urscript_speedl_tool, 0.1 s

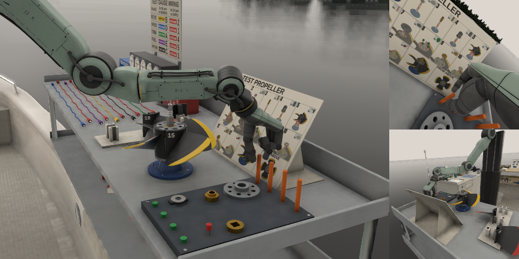R 195 474 1137, 0 100 0, 90 0 44, 12, tips 19 34 149, 20 78 150, 8 52 90, -13 48 80. Base. Camera 1466, 0 33 94, 100 -1 0

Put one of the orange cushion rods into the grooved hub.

speedl(in_tool([0.000, 0.000, 0.000, 0.00, 0.00, 0.00]), a=5)
rq_move(244)
set_thumb([0.000, 0.030, 0.000])
set_index([0.010, -0.030, 0.000])
set_middle([0.000, 0.000, 0.000])
set_ring([0.000, 0.000, 0.000])
set_base([0.000, 0.000, 0.00])
